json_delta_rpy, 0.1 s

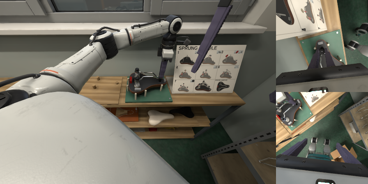R 373 10 352, 0 0 -100, 0 -100 0, 128. L 590 265 124, 0 0 -100, -81 -58 0, 22. Base. Camera 130 53 471, 51 46 -73, 67 -75 0

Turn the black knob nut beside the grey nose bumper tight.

{"left": {"rotation": {"roll": 0.0, "pitch": 0.1, "yaw": -12.4}, "grip": 0.00}}
